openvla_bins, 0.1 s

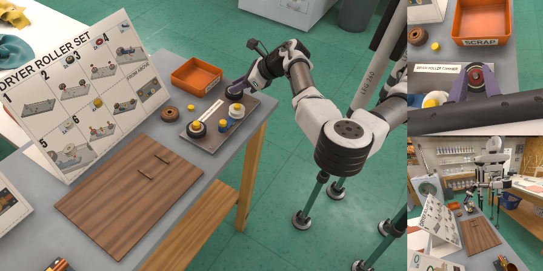R 98 -154 1093, -65 28 71, 38 -69 62, 27. Base. Camera 763, 1 -67 -74

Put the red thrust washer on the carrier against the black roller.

128 128 128 128 128 128 94 128 128 128
